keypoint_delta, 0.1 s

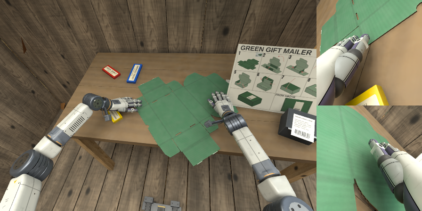R 239 753 501, 5 94 34, -4 -34 94, 29, tips 56 104 74, 27 144 97, 5 153 102, -18 145 97, -31 125 83. L -258 750 513, -2 100 3, -82 -1 -57, 33, tips 55 -104 74, 28 -146 94, 5 -159 95, -16 -147 96, -40 -123 85. Base. Camera 1533, -8 80 60, 100 10 0

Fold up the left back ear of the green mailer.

R526508505486501493495504494t500500500m500499500r500501500l474494501 L488521499504498500478502484t500500500i495514514m489534528r496506505l500500499 B500500500
